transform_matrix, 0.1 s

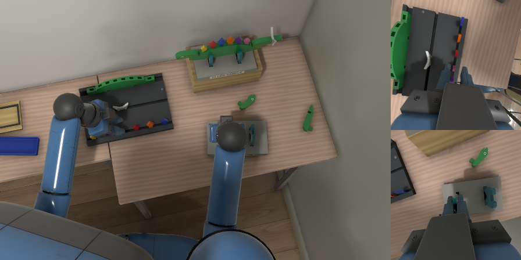R 500 -233 91, 39 4 -92, 10 -100 0, 11. L 496 82 83, 11 -41 -91, -97 -26 0, 26. Base. Camera 79 -159 1336, 32 1 -95, 5 -100 1
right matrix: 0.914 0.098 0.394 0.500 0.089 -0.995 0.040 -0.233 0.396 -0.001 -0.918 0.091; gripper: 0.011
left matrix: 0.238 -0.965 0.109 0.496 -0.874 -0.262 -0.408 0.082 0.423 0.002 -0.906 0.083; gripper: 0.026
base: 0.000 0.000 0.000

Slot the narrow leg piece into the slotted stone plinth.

right matrix: 0.916 0.062 0.396 0.498 0.059 -0.998 0.020 -0.235 0.396 0.005 -0.918 0.080; gripper: 0.000
left matrix: 0.241 -0.965 0.109 0.497 -0.874 -0.264 -0.409 0.082 0.423 0.003 -0.906 0.083
